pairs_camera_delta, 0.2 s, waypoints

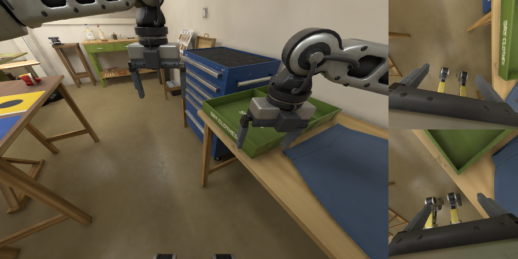R 180 36 341, 0 76 65, 100 0 0, 110. L -92 -105 375, 0 76 65, 100 0 0, 110. Base. Head 0 40. Camera 1182, 0 -76 -65

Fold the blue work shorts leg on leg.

R: position x=+0 y=+0 z=+0 | L: position x=+1 y=+0 z=+0 | base forward=+0 left=+0 turn_left=-6.1
